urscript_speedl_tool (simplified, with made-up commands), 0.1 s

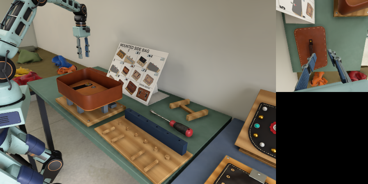R -364 295 1250, -1 100 -1, -52 -1 -86, 50. Base. Camera 477, 1 41 91, 100 -2 0

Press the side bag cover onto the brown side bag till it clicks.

speedl(in_tool([-0.076, -0.194, 0.046, -0.01, 0.01, 0.54]), a=5)
rq_move(163)
set_base([0.000, 0.000, 0.00])
